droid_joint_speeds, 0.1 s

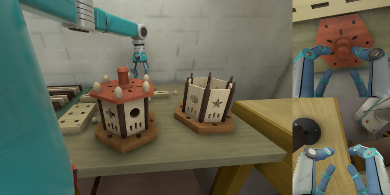R joints 80 74 -59 117 102 -97 -25, 421 -284 235, -1 -1 -100, 5 100 -1, 39, tips 0 -26 123, 26 0 123, 0 26 123, -26 0 123. L joints 63 72 -64 49 94 -82 -8, 534 608 95, 1 0 -100, -100 -4 -1, 56, tips 0 35 123, 34 0 123, 0 -35 123, -35 0 123. Torso joints 429. Base. Head 52 24. Camera 156 72 256, 56 72 -42, 78 -62 -2

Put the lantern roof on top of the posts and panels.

[0.00, -0.01, 0.00, 0.00, 0.00, 0.00, 0.00, 0.69, 0.000, 0.000, 0.000, 0.000, 0.000, 0.000, 0.000, 0.000, 0.000, 0.000, 0.000, 0.000, -0.15, -0.10, 0.03, -0.10, -0.02, 0.15, -0.05, 0.62, 0.000, -0.025, 0.000, -0.022, 0.000, 0.000, 0.000, 0.025, 0.000, 0.026, 0.000, 0.000, 0.000, 0.000, 0.000, 0.00, 0.00, 0.00]
